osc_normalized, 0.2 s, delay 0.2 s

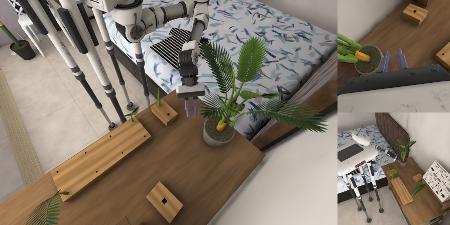R 641 -160 197, 46 -58 -67, -79 -61 -1, 19. Base. Camera 719 -505 754, -25 46 -85, 86 50 2

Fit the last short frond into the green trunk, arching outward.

[-0.121, -0.055, -0.057, -0.001, 0.007, -0.232, 0.65, 0.000, 0.000, 0.000]
